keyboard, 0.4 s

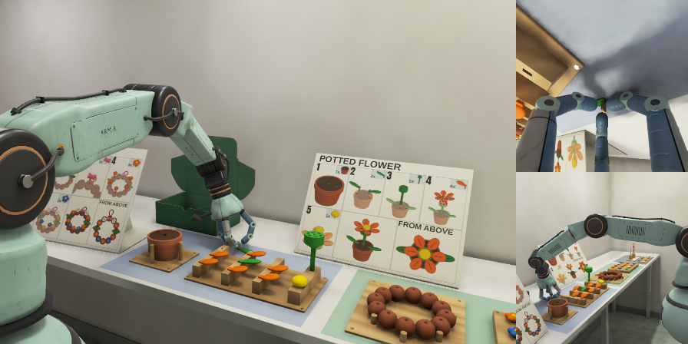R -39 450 1095, 35 93 -14, 22 6 97, 16, tips 0 -16 132, 14 8 133, -14 8 133. Base. Camera 457, 1 21 98, 100 -3 0

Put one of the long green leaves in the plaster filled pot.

> f2 x8 thumb 0 4 0 index -4 -2 0 middle 4 -2 0
